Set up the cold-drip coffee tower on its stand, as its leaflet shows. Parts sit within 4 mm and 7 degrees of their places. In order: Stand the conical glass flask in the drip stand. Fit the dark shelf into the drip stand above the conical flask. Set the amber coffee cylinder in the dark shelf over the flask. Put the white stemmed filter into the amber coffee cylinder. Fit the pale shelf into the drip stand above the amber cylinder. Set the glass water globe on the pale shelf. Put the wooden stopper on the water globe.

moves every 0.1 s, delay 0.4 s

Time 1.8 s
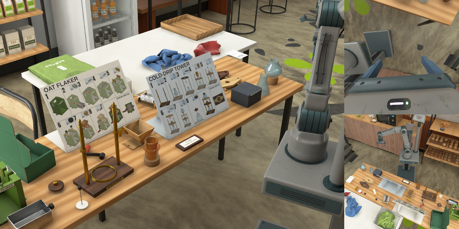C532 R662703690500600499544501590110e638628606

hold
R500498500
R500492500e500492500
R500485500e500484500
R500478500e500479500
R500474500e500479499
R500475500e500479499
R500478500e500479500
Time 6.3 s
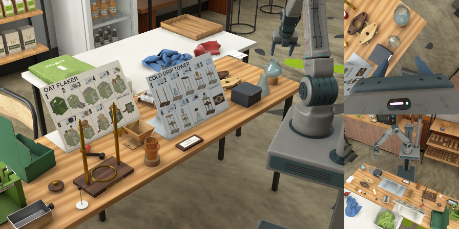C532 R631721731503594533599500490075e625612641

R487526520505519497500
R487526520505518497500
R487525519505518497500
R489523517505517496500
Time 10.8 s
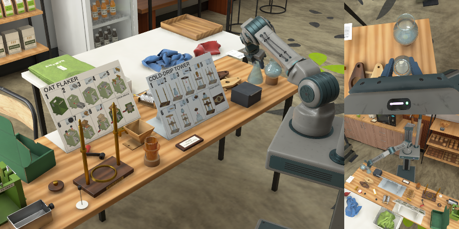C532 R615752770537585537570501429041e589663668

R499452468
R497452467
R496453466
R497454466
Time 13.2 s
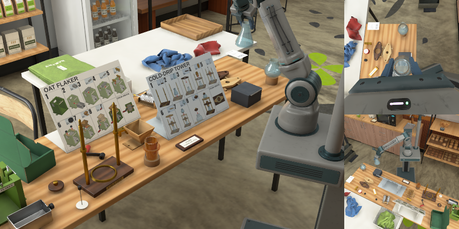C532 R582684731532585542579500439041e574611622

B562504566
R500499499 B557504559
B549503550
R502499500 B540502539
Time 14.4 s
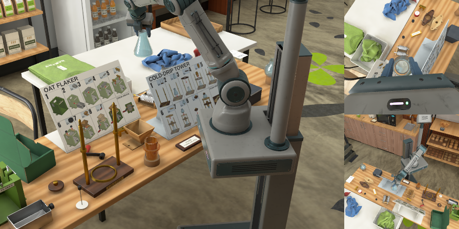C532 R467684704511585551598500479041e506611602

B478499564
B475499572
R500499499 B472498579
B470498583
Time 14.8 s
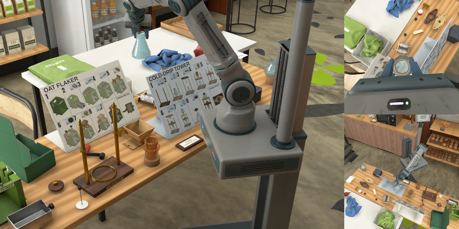C532 R464684697507585552599500486041e511611598

B470498587
B470498587
B470497586
R500500500 B470497584
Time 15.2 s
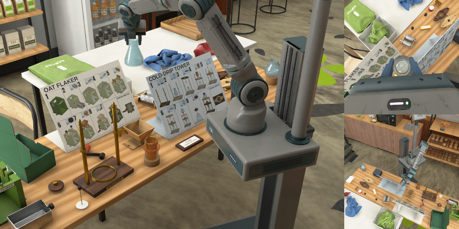C532 R457684676497585552600500505041e521611588

B472498578
B474498570
B477498563
B480498555
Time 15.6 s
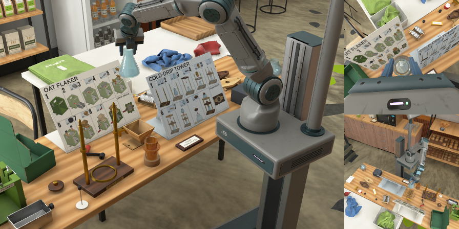C532 R453684649485585550596500529041e537611579

B484499544
R500500501 B488499532
B493499520
hold
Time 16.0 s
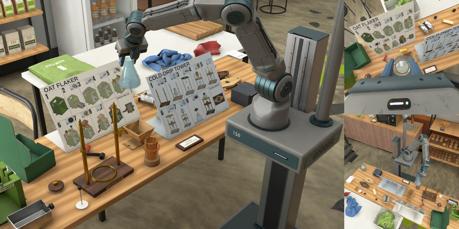C532 R455684628476585546589500546041e552611574

R499499501
R499500501
hold
hold
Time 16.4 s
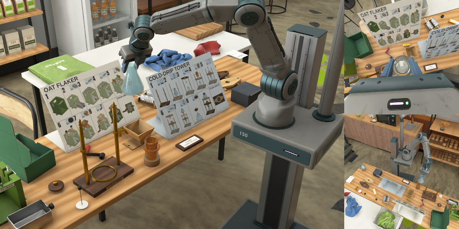C532 R459684614470585543582500557041e560611573

hold
R502507494500499500500 B500500500
R503515487500497500500
R505525478500496500500
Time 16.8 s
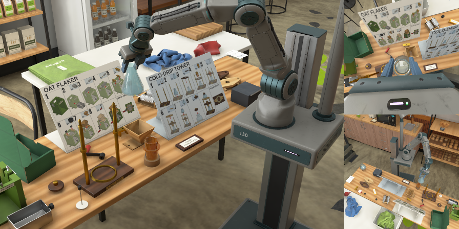C532 R458684614470585543582500557041e560611573

R506532472500495500500
R505537468500495500500
R503538467500495500500
R499539467500495500500
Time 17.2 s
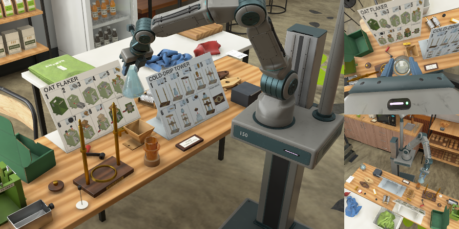C532 R459687612469585542581500559041e560611572

R496539467500495500500
R492538468500495500500
R488538469500496500500
R485539470500496500500
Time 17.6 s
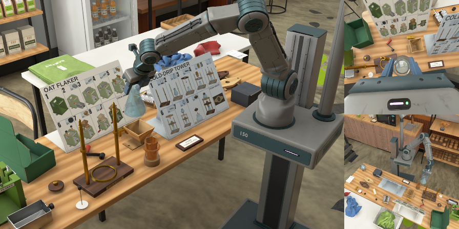C532 R461702599466585540577500564041e560614565

R483539472500496500500
R481538473500496500500
R481538474500497500500
R481538476500497500500
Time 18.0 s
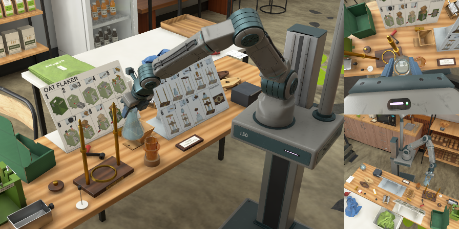C532 R458719585463585538572500569041e555623556

R483535479500497501500
R487526485499498501500
R491517490
R495508496500499500500
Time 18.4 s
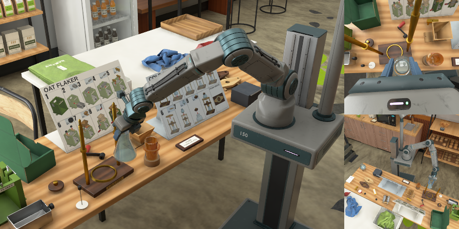C532 R451736574462585537569499573041e546636548

hold
hold
R501499500
hold
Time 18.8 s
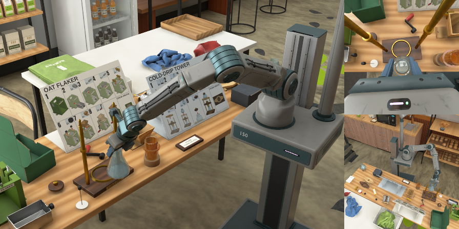C532 R445748567460585535566500575041e540647545

hold
R493502507
R484505515
R477508521
R476508522
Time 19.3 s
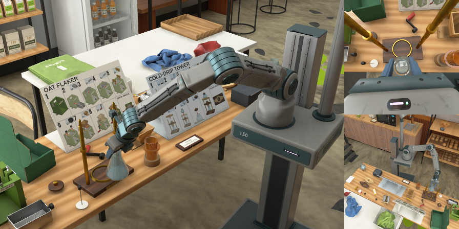C532 R444749566460585535566500575041e540648544

R476507523
R477509522
R483512515
R490514508
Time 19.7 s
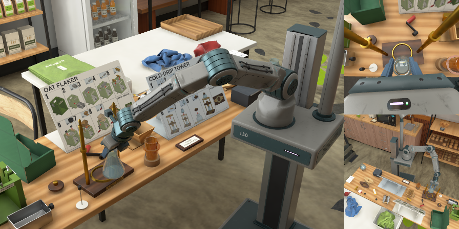C532 R439751571460585535566500575041e534651548

R497509502
hold
R501500500
hold
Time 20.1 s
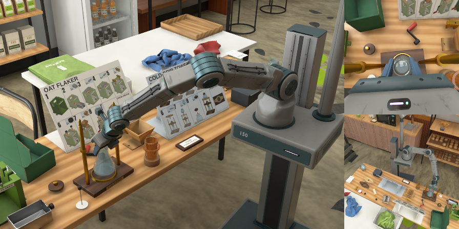C532 R429756580461585535566500575041e526657555

R500500500
R500501500
R500502500
R500504500
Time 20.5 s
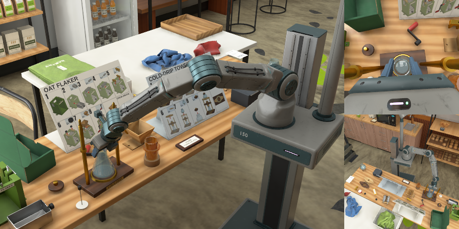C532 R428758581460585535566500575041e525659555

R500504500
R500504500
R500504500
R500504500
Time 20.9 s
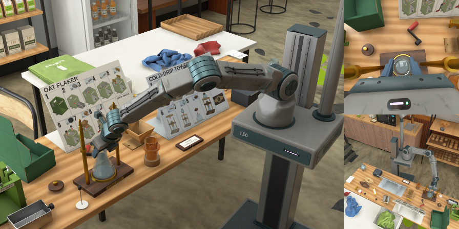C532 R428759581460585535566500575041e525659555

R500503500
hold
R500502500
R500500500
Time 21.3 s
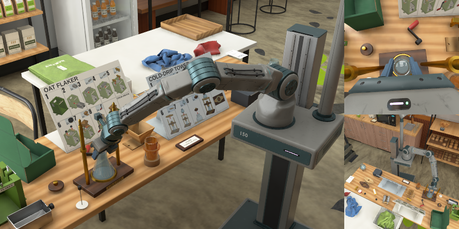C532 R428761581460585535566500575041e524661555

hold
hold
hold
hold
hold
R500500500500500501523
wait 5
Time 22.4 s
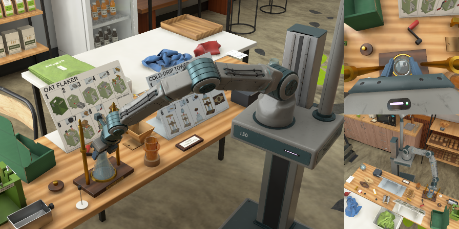C532 R428761581460585535566500575046e524661555

R504492496
R508483493
R511475490
R513472489
R514471488
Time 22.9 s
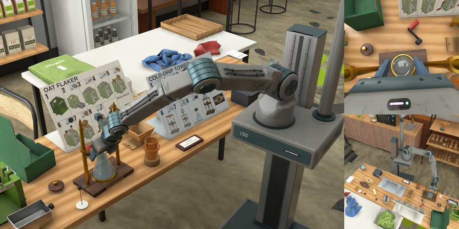C532 R428761581460585535566500575064e524661555

R517472490499501499500
R525473500499504499500
R533476511499506498490
R538482520498508498500
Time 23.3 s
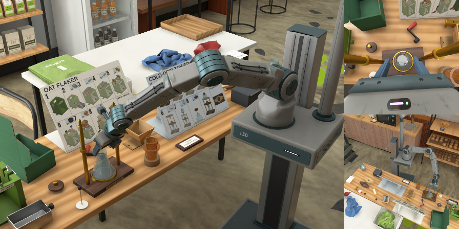C532 R433751576459584535566500575064e530653552

R539489528498510498482
R537497536498511497500
R534503539498511497500
R530508543498512498500
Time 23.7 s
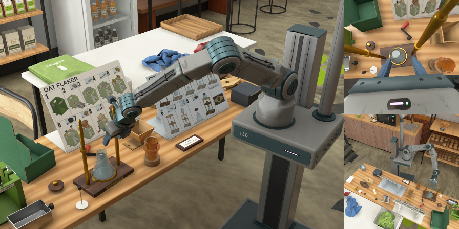C532 R445740578463586536570501571054e538642551

R526511544498513498500
R522511543498512499500
R519510539499511499500
R515508530499508499500
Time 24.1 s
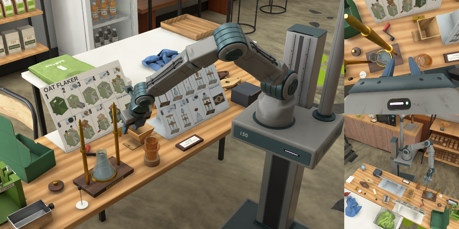C532 R459739593471588538581501559038e544632555

R510506520499506499500
R505503511
hold
hold
